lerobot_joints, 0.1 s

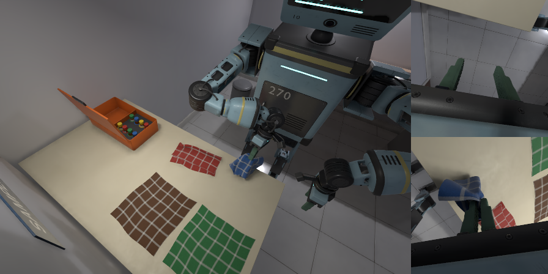R joints 82 15 -101 127 53 -98 32, 296 -34 148, 34 -7 -94, 92 -15 35, 7. L joints 108 47 -125 120 -97 63 -18, 361 232 140, 0 0 -100, -100 0 0, 54. Torso joints 519. Base. Camera 855 31 831, -58 -33 -74, -54 84 6
{"right_j1.pos": 82.4, "right_j2.pos": 15.4, "right_j3.pos": -101.1, "right_j4.pos": 126.7, "right_j5.pos": 52.8, "right_j6.pos": -98.5, "right_j7.pos": 31.9, "right_grip.pos": 6, "left_j1.pos": 108.4, "left_j2.pos": 47.2, "left_j3.pos": -125.3, "left_j4.pos": 119.5, "left_j5.pos": -97.0, "left_j6.pos": 62.9, "left_j7.pos": -18.2, "left_grip.pos": 49, "t1.pos": 518.7, "forward.pos": 0.0, "left.pos": 0.0, "turn_left.pos": 0.0}

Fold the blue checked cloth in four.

{"right_j1.pos": 80.7, "right_j2.pos": 18.2, "right_j3.pos": -100.0, "right_j4.pos": 121.9, "right_j5.pos": 55.9, "right_j6.pos": -92.9, "right_j7.pos": 26.1, "right_grip.pos": 6, "left_j1.pos": 108.4, "left_j2.pos": 47.2, "left_j3.pos": -125.3, "left_j4.pos": 119.5, "left_j5.pos": -97.0, "left_j6.pos": 62.9, "left_j7.pos": -18.3, "left_grip.pos": 49, "t1.pos": 518.6, "forward.pos": 0.0, "left.pos": 0.0, "turn_left.pos": 0.0}
